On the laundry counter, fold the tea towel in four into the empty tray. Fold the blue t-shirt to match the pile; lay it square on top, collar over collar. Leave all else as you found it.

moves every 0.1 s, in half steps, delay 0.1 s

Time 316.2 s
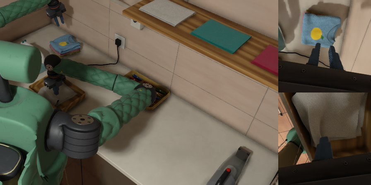C543 R409821580500600500563500578000e527775538 L397784702516597516575478562023e317733587

hold
hold
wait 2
R503492496500500500540
R504488495500500500540
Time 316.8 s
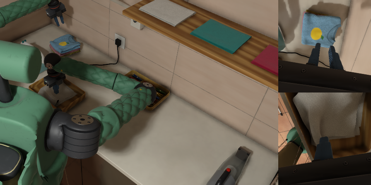C543 R409820580500600500563500578000e528775538 L397784702516597515575478562023e317733587

R504486495500500500540
R504486495500500500540
R503486496500500500526
R504488498
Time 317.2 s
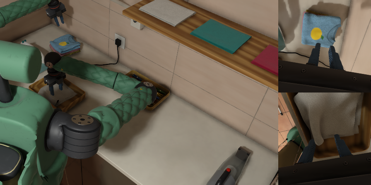C543 R410817580500600499563501578064e528773538 L397784702516597516575478562023e317733587

R503492496
hold
R501496497
hold
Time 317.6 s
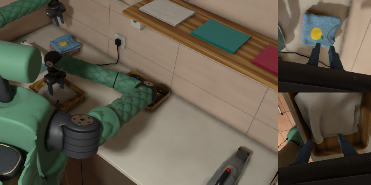C543 R410816580500600499563501578064e528773538 L397784702516597516575478562023e317733587

hold
R502502495
R501506493
R500514491
R501522488
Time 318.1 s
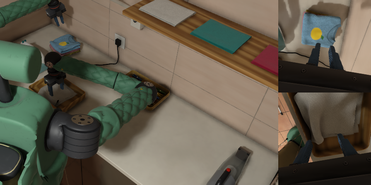C543 R410818579500600499563501578064e528774538 L397784702516597516575478562023e317733587

R503528489
R502528492
R503530494
R504530495
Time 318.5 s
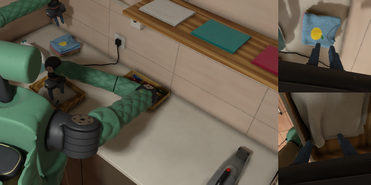C543 R410825578500600499563501578064e529778536 L397784702516597516575478562023e317733587

R504530500
R505530502
R504528500
R504524498
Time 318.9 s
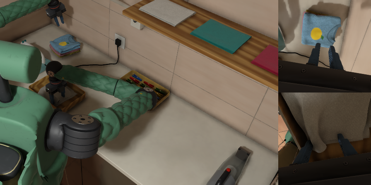C543 R411832578500600499563501578064e529781534 L397784702516597516575478562023e317733587

R502516499
R501508497
R501506497
hold
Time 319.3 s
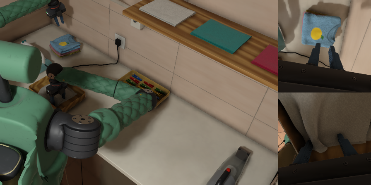C543 R411834578500600500563500578064e529781534 L397784702516597516575478562023e317733587

hold
hold
hold
R504502500500500500511
R506502503
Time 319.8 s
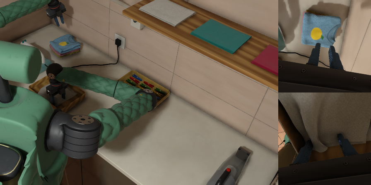C543 R411834578500600500563500578073e529781534 L397784702516597515575478562023e317734587

R506502503
hold
hold
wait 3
R505502502500500500510
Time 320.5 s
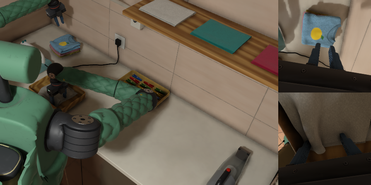C543 R412834579500600500563500578075e529781534 L397784702516597516575478562023e317733587

R509502504
hold
hold
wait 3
R505502502499502498509
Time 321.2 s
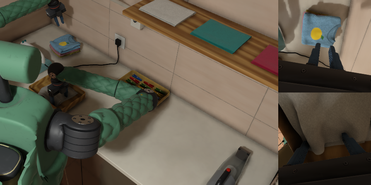C543 R413834580500600500562500578085e530781534 L397784702516597516575478562023e317733587

R507502505
R506502503498500501500
hold
hold
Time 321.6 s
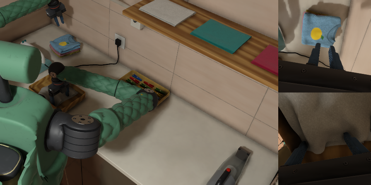C543 R413834581500600500563500578093e530781534 L397784702516597516575478562023e317733587

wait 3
R501500497500500500511
hold
hold
R504500498
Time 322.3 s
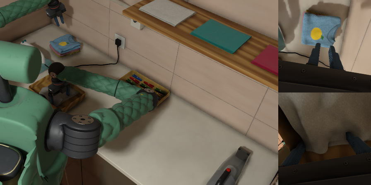C543 R413834581500600501563499578104e530781534 L397784702516597516575478562023e317733587

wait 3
R501496497
R501490497
R501478497
R502468499
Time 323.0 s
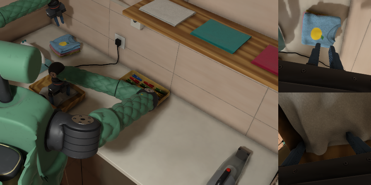C543 R414833581500600500563500578104e530780534 L397784702516597515575478562023e317733587

R502460499
R501454497
R501452497
R502452499
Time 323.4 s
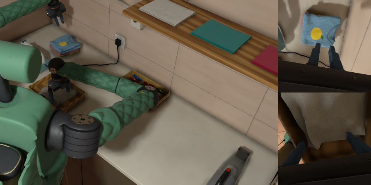C543 R414825581500600500563500578104e531776536 L397784702516597516575478562023e317733587

R502452504
R498454505
R498454508
R497454511
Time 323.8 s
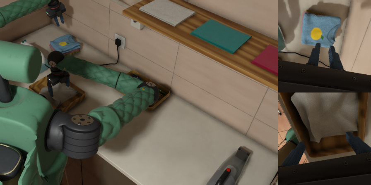C543 R413815583500600500563500578104e530771538 L397784702516597516575478562023e317733587

R493454513e485486515
R493456513e483490514
R495460512
R494466510
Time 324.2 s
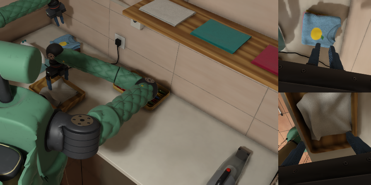C543 R412806586500600500563500578104e528767541 L397784702516597515575478562023e317733587

R495478507
R499486503
hold
hold
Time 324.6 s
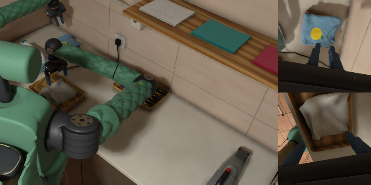C543 R411802588500600500563500578104e527765542 L397784702516597516575478562023e317733587

R501498497
hold
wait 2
R504494495500500500505 L503496494500500500540
R509494495 L509494491500500500540
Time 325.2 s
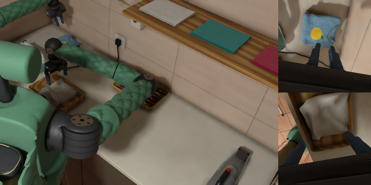C543 R411801588500600500563500578104e527765542 L397784702516597515575478562023e316733587

R514492492 L515492485500500500540
R518488490 L521492480500498500540
R525486487e522476495 L527490474502498499540
R529484482e531456495 L535490468502498499533
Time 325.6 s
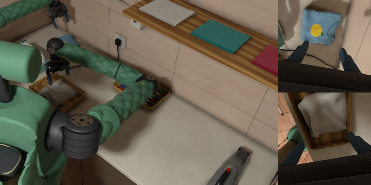C543 R415800586500600500563500578109e531762541 L401784698516597516574477563098e316734586

R537480480e533466489 L540488460
R540478478e533488482 L545488453500498500500
R548476476e539492476 L550486446500496500500
R554474473 L556486440500496500500
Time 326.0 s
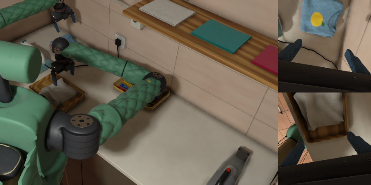C543 R424796582500600500563500578109e540756537 L411782689516597517573477565110e314733586

R556474470 L556486436502496499500
R556476470 L555486434
R556478470 L551486431499496498500e518500504
R556478470 L550486432499496498500
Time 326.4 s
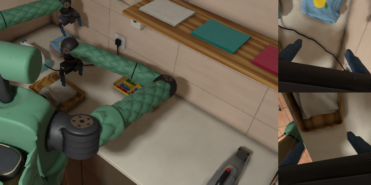C543 R436791576500600500563500578109e551753529 L423779674516597518571476567110e313732586

R555480468 L548486433500496500500
R557482467 L549488430500496500500
R555486468 L547490431502496499500
R554488466 L546490430
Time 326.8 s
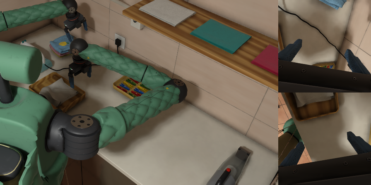C543 R448787569500600500563500578109e562751519 L433777660516597520568475569110e314732586

R553490467 L542490430499496498500e523502505
R550490466 L538492432497492499500e529500507
R552492465500498500500 L536492428496492500500e532502508
R552494465500496500500e537494450 L533494427496492500500e527506504
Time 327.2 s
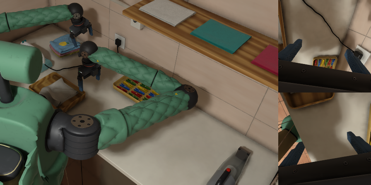C543 R460786562500600500562500578109e572750507 L442776645515597519565475572110e316731587

R552492465499496498500e538490448 L530492425496492500500e523506505
R552490465 L527492419496490500500e525506505
R549496464498496501500e534498445 L523496417496490500500e521508505
R550494466 L521492418496492500500e518504504
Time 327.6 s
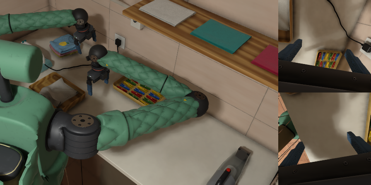C543 R472785555500600500560500580109e581747494 L449775628514597518559477577110e319730587

R549496464499498498500 L517496418496492500500e518506504
R548490467499496498500 L517492418496492500500
R545496466500496500500 L512496416496492500500
R544494465 L510494417496492500500
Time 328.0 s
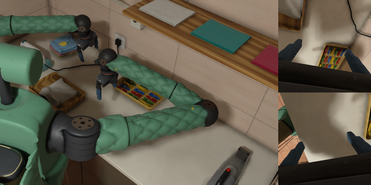C543 R484784547500600500558500582109e588746480 L453775610513598516554480581110e321730588

R541496466500498500500 L506496424496492500500
R535496472 L506496431496492500500
R531496477499498498500 L504496441
R524496480 L501498452498496501500
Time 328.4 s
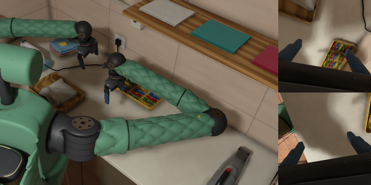C543 R492784541500600500557500582109e593744468 L455774595512598514550482585110e323731588

R518498483e510490472 L500498459498496501500
R513498486500498500500 L499498469497496499500
R508496489 L498496479
R503496494 L497498486
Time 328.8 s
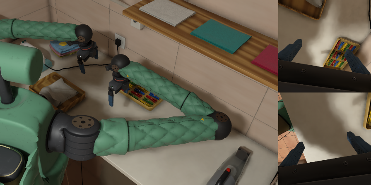C543 R496784538500600500556500583109e595742462 L456774588511598513547483586110e324731588

R501496497 L499496494
hold
hold
hold
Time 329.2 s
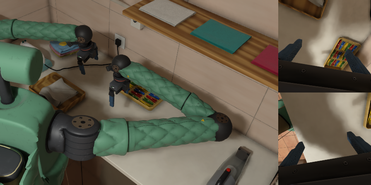C543 R497784538500600500556500583109e595742461 L456774587511598513548483586110e324731588

hold
hold
R495496498 L495498498
R493496499 L493498499
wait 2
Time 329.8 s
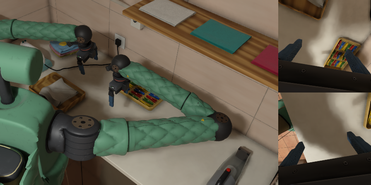C543 R496784538500600500556500583109e595742462 L455774587511598513548483586110e324731588

hold
hold
hold
hold
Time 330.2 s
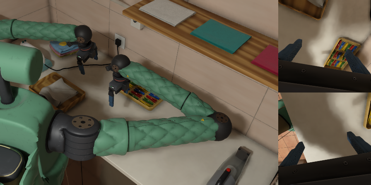C543 R496784538500600500556500583109e595742462 L455774587511598513548483586110e324731588

hold
hold
hold
hold
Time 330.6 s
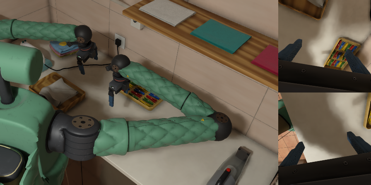C543 R496784538500600500556500583109e595742462 L455774587511598513548483586110e324731588

done
